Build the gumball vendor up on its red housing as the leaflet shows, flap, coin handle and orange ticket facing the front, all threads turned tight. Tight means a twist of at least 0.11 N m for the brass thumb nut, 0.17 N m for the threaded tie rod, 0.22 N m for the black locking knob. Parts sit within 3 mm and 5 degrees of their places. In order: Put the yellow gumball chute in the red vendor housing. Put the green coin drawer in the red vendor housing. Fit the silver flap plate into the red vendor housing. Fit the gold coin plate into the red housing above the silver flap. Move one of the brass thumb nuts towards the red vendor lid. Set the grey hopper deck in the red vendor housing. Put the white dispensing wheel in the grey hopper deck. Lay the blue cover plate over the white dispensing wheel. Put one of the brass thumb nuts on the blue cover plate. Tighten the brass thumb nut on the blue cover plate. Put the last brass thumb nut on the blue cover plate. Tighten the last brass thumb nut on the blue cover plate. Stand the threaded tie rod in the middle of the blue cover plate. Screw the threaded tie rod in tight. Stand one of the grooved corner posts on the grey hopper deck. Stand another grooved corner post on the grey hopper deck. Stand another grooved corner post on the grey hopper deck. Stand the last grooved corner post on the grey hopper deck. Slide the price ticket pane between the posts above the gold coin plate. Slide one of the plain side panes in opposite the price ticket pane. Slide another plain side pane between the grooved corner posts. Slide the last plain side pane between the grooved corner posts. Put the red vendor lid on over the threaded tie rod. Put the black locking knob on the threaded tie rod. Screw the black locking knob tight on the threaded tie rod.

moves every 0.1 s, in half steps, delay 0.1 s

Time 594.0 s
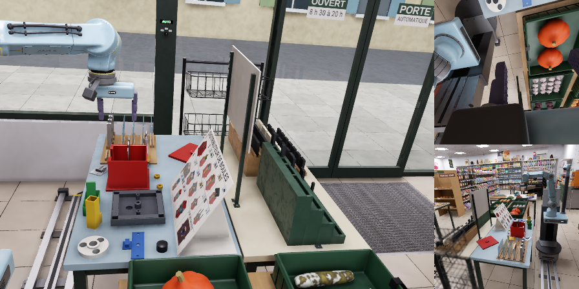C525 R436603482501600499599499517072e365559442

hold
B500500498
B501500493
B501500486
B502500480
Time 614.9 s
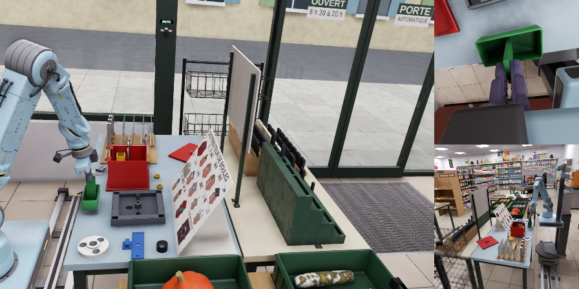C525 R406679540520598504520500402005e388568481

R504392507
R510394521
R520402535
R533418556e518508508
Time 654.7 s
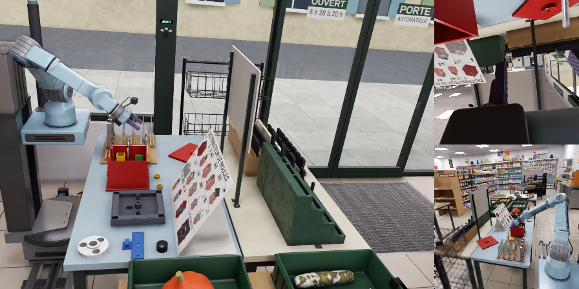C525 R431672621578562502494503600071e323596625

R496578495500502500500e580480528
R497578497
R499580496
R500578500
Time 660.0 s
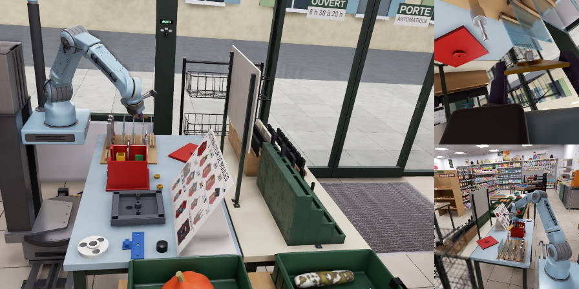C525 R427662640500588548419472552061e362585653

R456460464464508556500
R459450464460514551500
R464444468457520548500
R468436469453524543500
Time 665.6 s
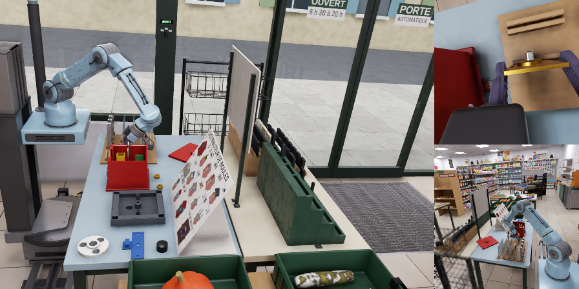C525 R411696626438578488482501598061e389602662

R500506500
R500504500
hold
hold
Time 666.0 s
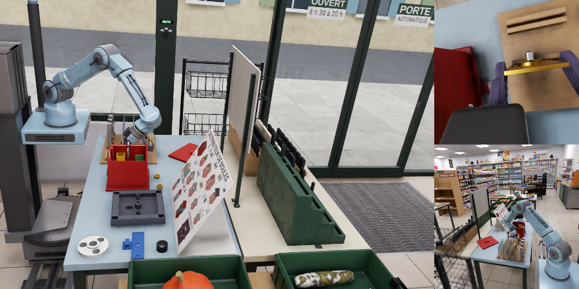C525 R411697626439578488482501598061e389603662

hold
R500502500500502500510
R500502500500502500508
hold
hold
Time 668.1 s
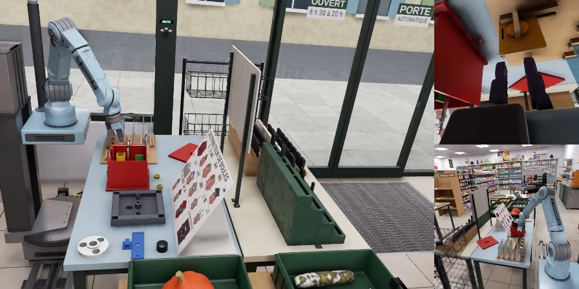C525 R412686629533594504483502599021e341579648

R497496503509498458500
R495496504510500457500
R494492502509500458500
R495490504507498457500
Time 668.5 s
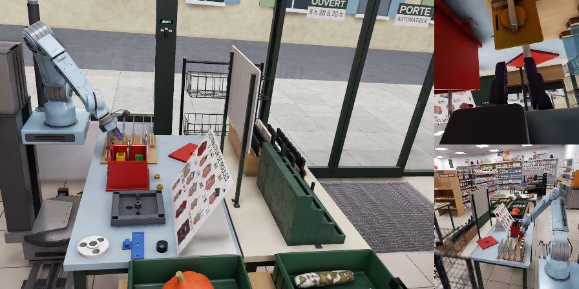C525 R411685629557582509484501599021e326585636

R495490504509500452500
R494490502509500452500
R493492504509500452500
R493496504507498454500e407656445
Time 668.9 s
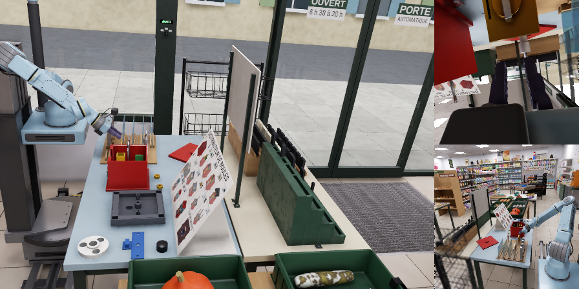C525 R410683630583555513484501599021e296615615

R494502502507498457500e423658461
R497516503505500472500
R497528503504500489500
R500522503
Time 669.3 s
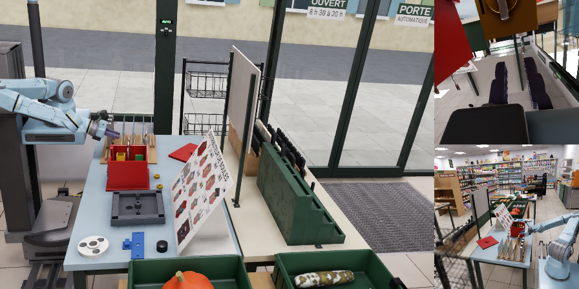C525 R408684631593533515484501599021e286636610

hold
hold
hold
R501514502500500497500
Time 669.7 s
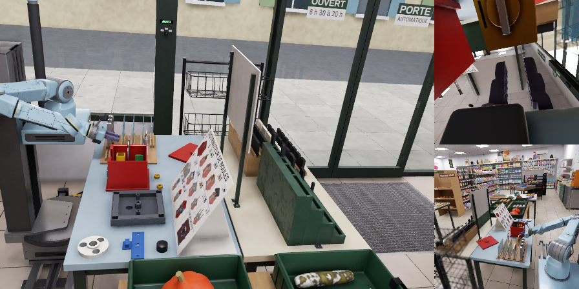C525 R408687631594532516483500599021e286641609

R501528502
R503542500
R501548502
R500550500
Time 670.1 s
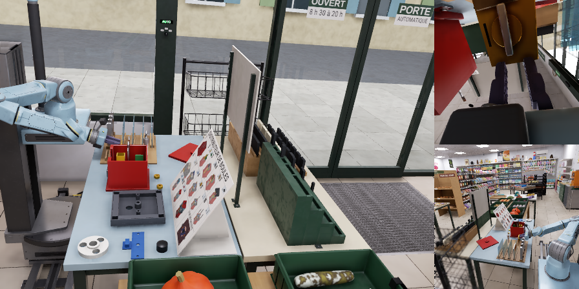C525 R409695631594530516483501599021e286650608

R499544498
R498532501
R498520504500500500500
hold
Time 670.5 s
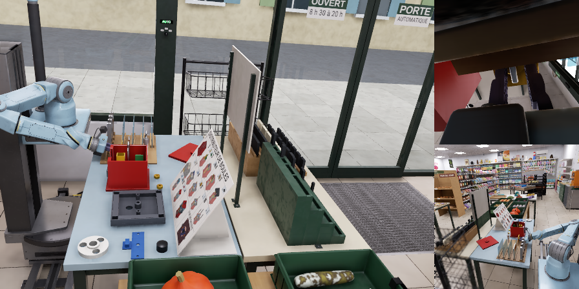C525 R408702632594530516483501599021e286657607

R501502502
R500500500500500500490
R500500500500500500479
hold
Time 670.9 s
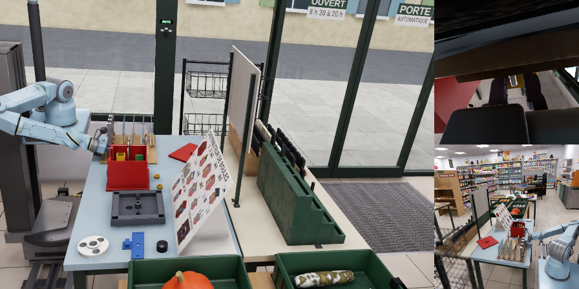C525 R408702632594530516483501599007e286657607

hold
hold
hold
R500482500
R500460500
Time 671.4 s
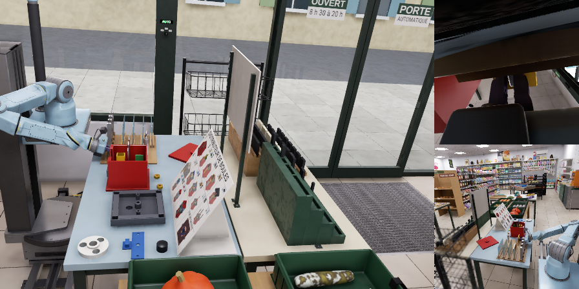C525 R409702632594530516483501599007e286656607

R500432500
R500412500500498500500
R504398502497494503500
R513398502494486505500
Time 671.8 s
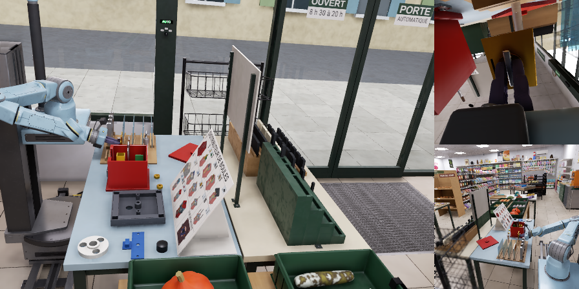C525 R409686632594531517482501598007e286638610

R525420502491472514500
R537442500486460520500e556428510
R544470499481452524500e577452500
R546496498481448527500e594472492
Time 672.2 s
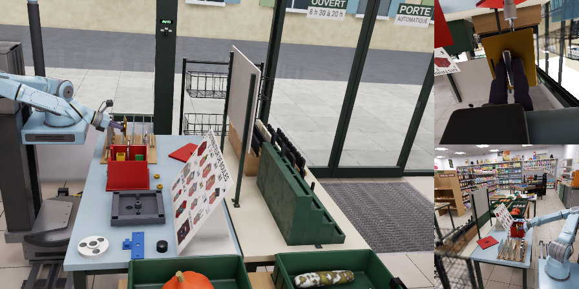C525 R415670632583544534459506591007e297622612

R547514496480446528500e610482492
R547520496478446530500e621486499
R546522495477446528500e627488506
R547522493474446525500e631492513
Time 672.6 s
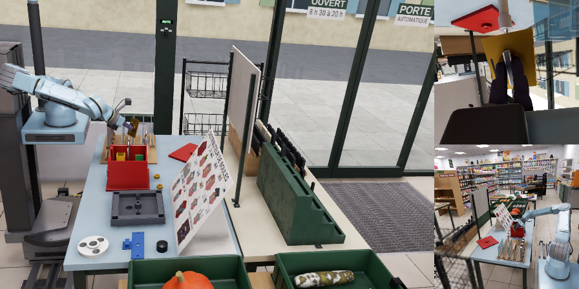C525 R424673631553566553426506566007e322619611

R547524493469444519500
R546522492466444513500
R549522489464446507500
R549522489464446505500
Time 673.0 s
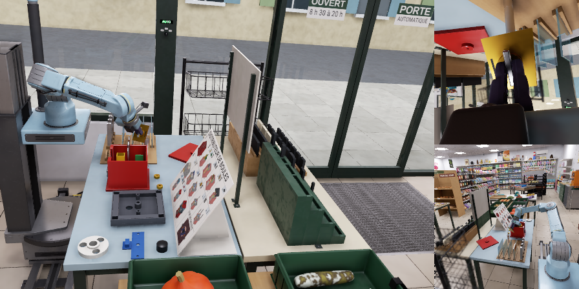C525 R435677629521583551404506529007e348618617

R549522489463444503500
R549522486463444503500e592506545
R551520485463444500500e583510544
R553522485462444496500e572510543
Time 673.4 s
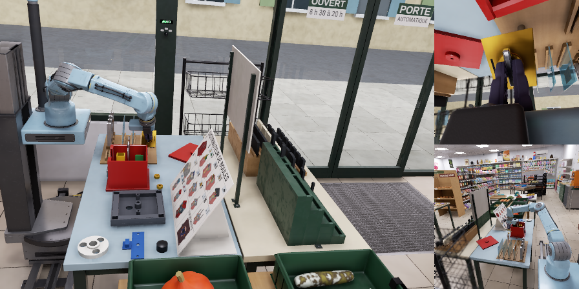C525 R445682627501595531401506486007e368619627

R555522487465444490500
R553520485469444482500
R556520486470444478500
R556518486473446475500
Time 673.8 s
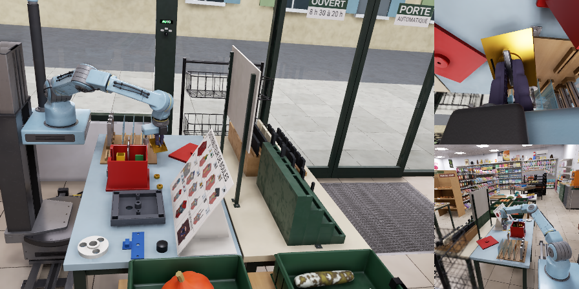C525 R456685624500600509414505450007e376620632

R559520489472444474500
R559520489474444473500e508522493
R555532490476448476500e505534488
R546554489479454479500
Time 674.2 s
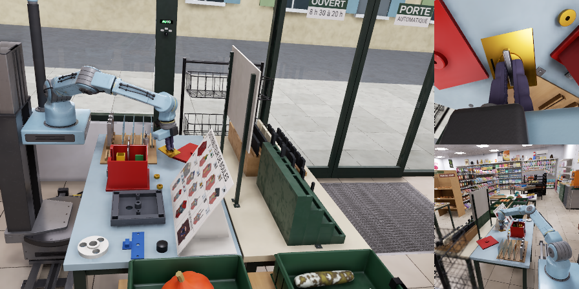C525 R470689621521598492446504416007e380625633

R534568494484466482500
R520574499491482489500
R507568499496492495500
R501552502
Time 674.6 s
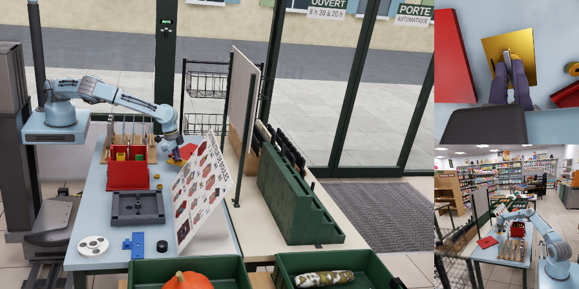C525 R476703620532594488465500406007e381634631

R499526498
R500510500
hold
hold
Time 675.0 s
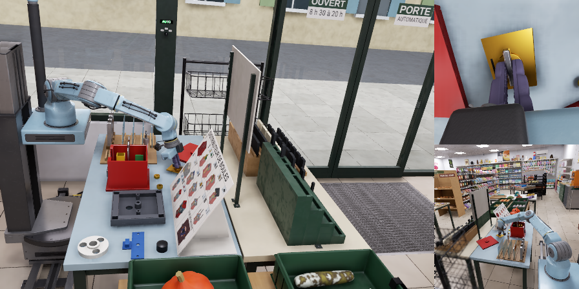C525 R476709620532594488466500406007e382636631

hold
R497500500
R497504500
R498506501
R498508501
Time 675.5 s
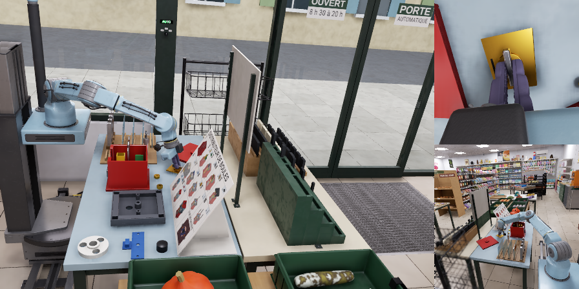C525 R476709620533594488466500406007e382636630

hold
hold
hold
R500500500500500500510
hold
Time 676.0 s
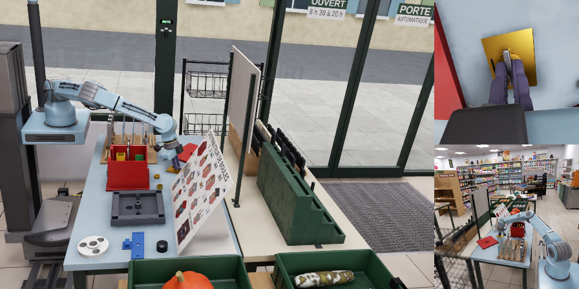C525 R476710620532594488466500406008e382637630

hold
hold
R501496502
R501484504e496496498
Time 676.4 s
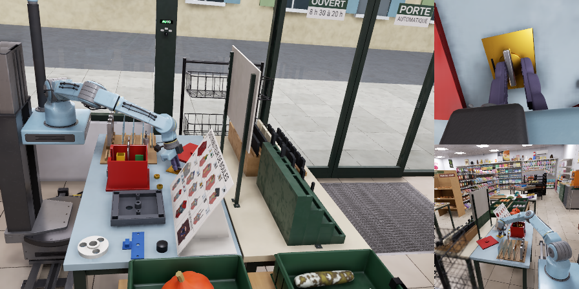C525 R476710620532594488466500406018e382636630

R500472506500496503500
R492466507501484513500
R487468509501472523500
R481482511502462533500
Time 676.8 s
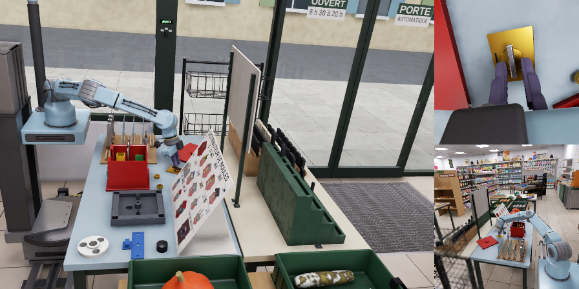C525 R475704622527596490473498404017e383634632

R476492513502454538540
R475496514503450540540
R474496510500452540540
R474496507494452539532
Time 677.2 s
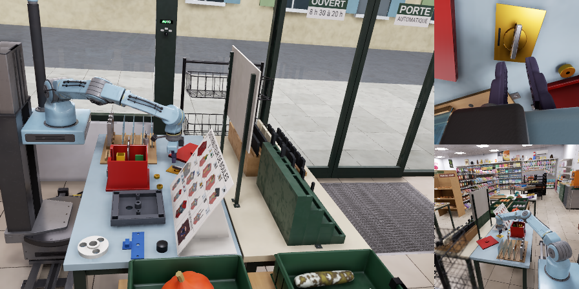C525 R470702624502600497508497400035e391635641

R474496507490452540500
R474496504486452539500
R476494503482450537500
R482492500481452535500e524498540
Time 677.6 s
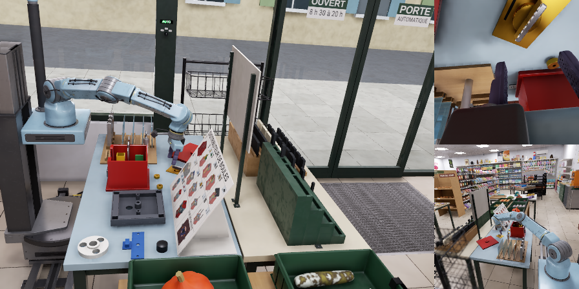C525 R464701625476596484544496410061e399635651

R490492495476452534500
R501496492474452531500
R509492489471450528500
R518492487467450526500
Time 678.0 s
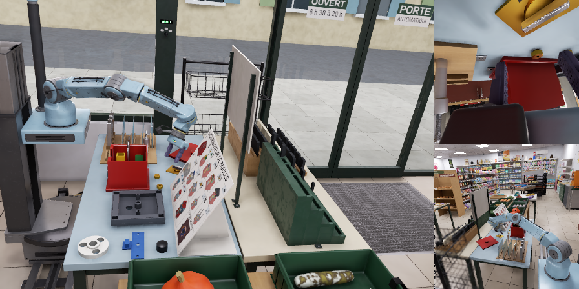C525 R463699624464583457574497433061e404634660

R524494485467454523500
R524504487472458519500
R519514491476466515500
R510522496487482509500e505516506
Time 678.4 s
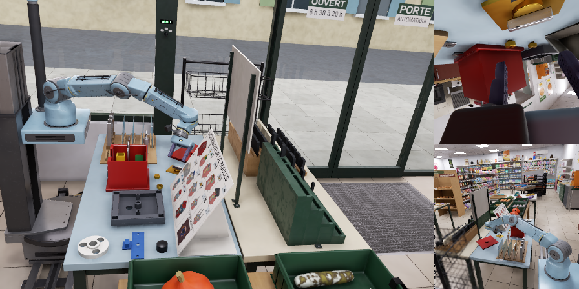C525 R467698621470566432591498458061e407635666

R504524499
R500516497500498500500
hold
hold
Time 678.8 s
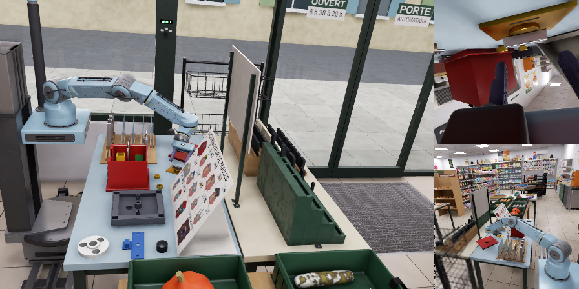C525 R468703621473561425594500466061e408638666

R500514500500502500500
R498530501500504500500
R500532500
R504520499
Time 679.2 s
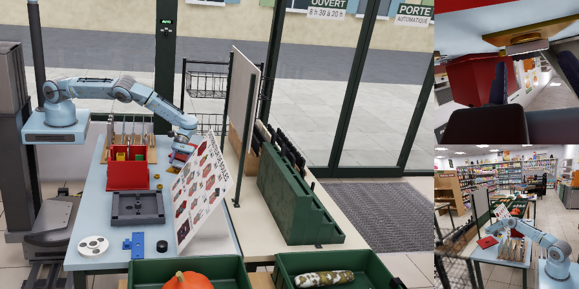C525 R468707621472561426594500465061e409642667

R504510499
hold
hold
R500500500500500500460
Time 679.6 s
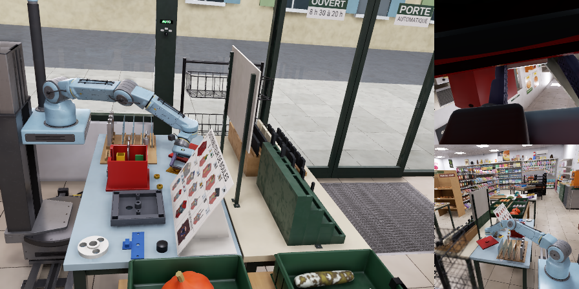C525 R469709621472561426594500465061e409643667

R500500500500500500460
R500500500500500500460
R500500500499500498460
R500500500499500498490
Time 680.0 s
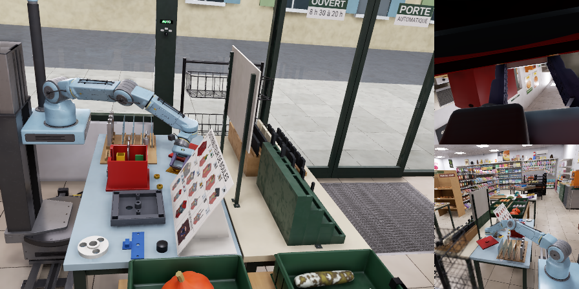C525 R469709621472561426594500465048e409643667

R500500500500500500490
R500500500500500500490
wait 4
R500484500
R500462500
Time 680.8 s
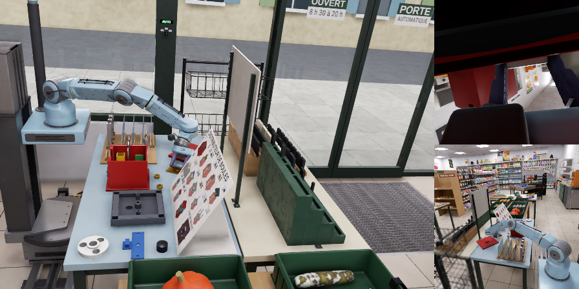C525 R469708621472561426594500465047e409642667

R500432500
R498414501e487446498
R497400500502502499500
R495398497
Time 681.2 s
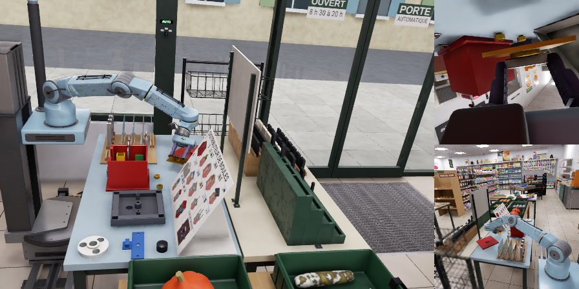C525 R468690621472561426593499464047e406631667

R488398495505504493500
R477404491509508486500
R457414481520516477500
R442428476526520469500e419416438
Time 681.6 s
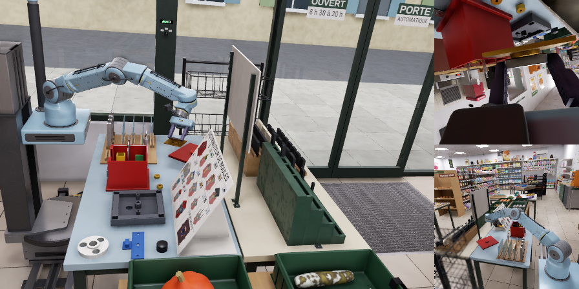C525 R463670619474570433591493458047e398614664

R430446468531524462500
R423462466536528459500
R421472468537530457500
R424478468537528457500e382446438
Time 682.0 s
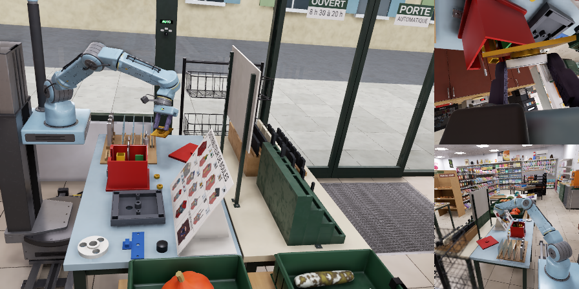C525 R447661612488590457576481438047e375599648

R426480466536528456500e382446459
R424478468537528454500e384446476
R423474466539530453500e386450485
R424474465537530454500e393458490
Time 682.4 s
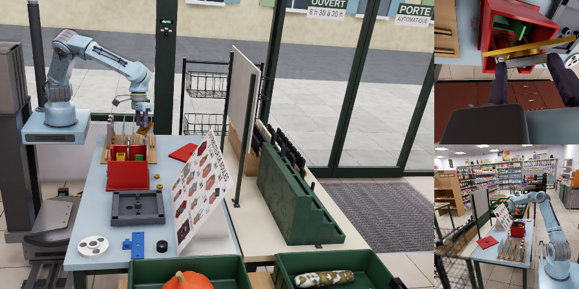C525 R432657606509598480558478421047e356590642

R425476462537530454500e396466493
R423478461537528454500e400478492
R427494462537528457500e399498479
R430512463536526459500e395520461
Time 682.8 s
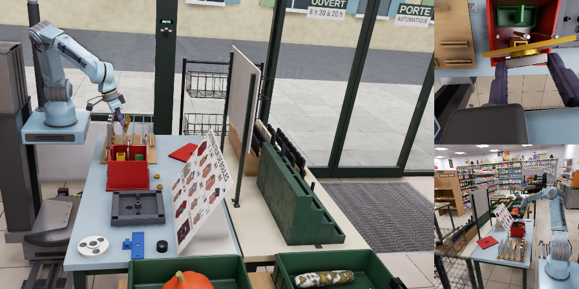C525 R414652597543590503530489405047e328582639

R444536469528520465500
R460556479519514476500
R480568489512510487500
R492570494
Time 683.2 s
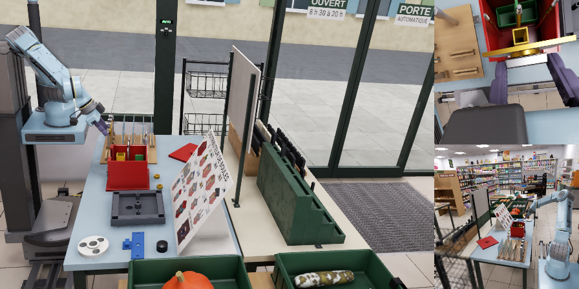C525 R405663592560580511518500402047e313590630

R497558497500502497500
R497538500500500497500
R497520500
R500506500500500500500
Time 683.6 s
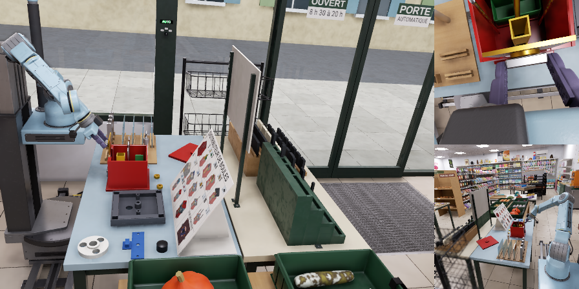C525 R405672592561579511517500402047e313595626

hold
hold
hold
R502500499
R502504499498500501500
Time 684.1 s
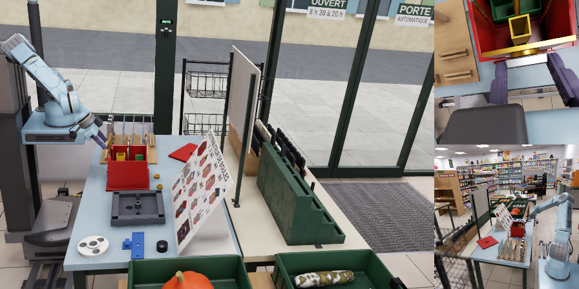C525 R405673592561579511517500402047e313595626

R502506499
R500506500
R500508500
R500508500
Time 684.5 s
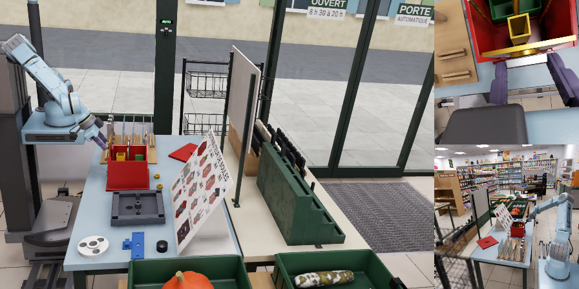C525 R405674592560579511517500402047e314596625

R500508500
R500506500
hold
hold
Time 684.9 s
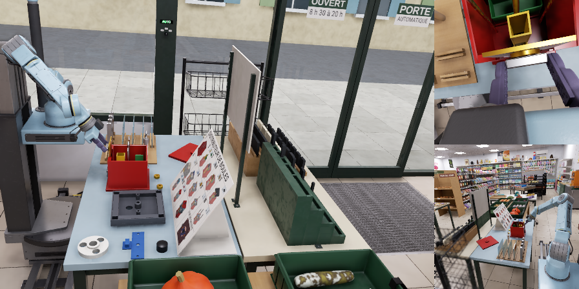C525 R405676592560579511517500402047e314597625

hold
R500514500
R500532500
R500544500
R500546500500500500500
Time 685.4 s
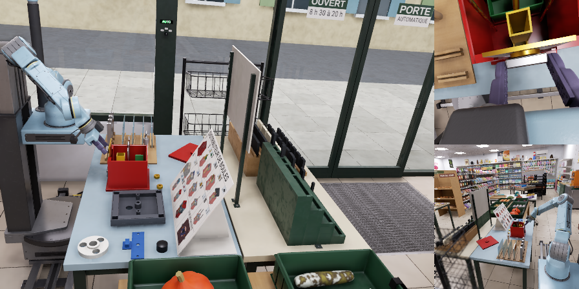C525 R405680592560579511517500402047e314600622

R498542501
R498532501
R499518498
R500510500
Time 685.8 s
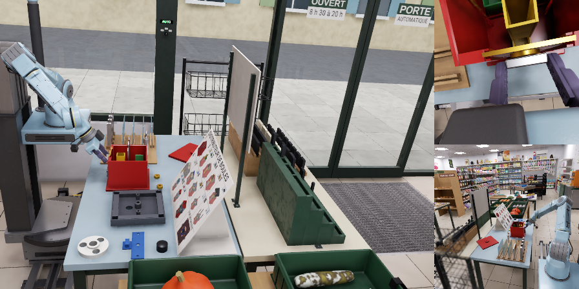C525 R405689592560579511517500402047e315604620

hold
hold
hold
R500500500501500502510
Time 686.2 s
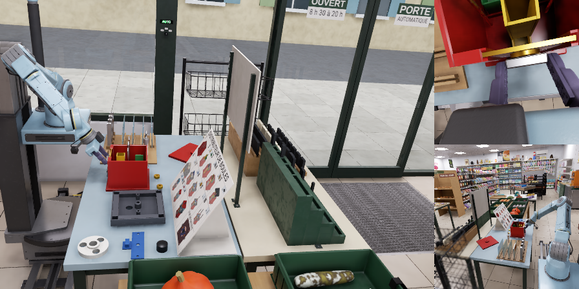C525 R405689592560579511517500402047e315604619

R500500500501500502504
R497496500
R492490499499500498500
R490480501
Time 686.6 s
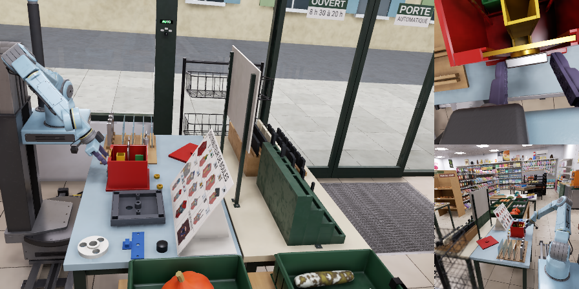C525 R405688592560579511517500402052e314603620

R491470502
R494456502
R497440500
R500438500
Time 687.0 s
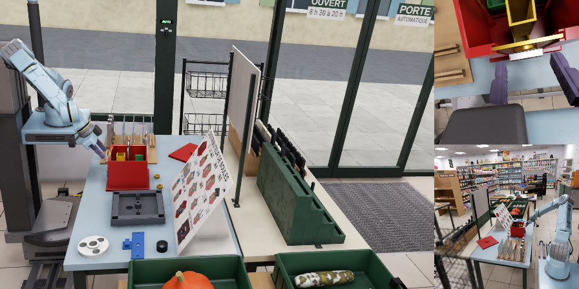C525 R403679592560579511517500401052e312598624

R500452500
R500472500
R500488500
hold
